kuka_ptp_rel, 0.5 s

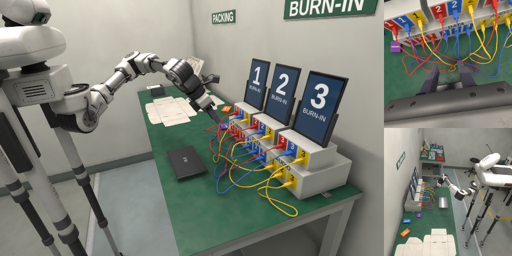R joints -52 108 80 124 -82 -80 -76, 725 -88 209, 50 1 -87, 1 -100 0, 41. Torso joints 603. Base. Camera 457 -784 546, 22 87 -45, 95 -29 -10

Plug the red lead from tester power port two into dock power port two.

PTP_REL {A1 -3.98, A2 -2.11, A3 -8.45, A4 14.57, A5 -3.06, A6 -7.25, A7 -9.51}
GRIP(110.0)
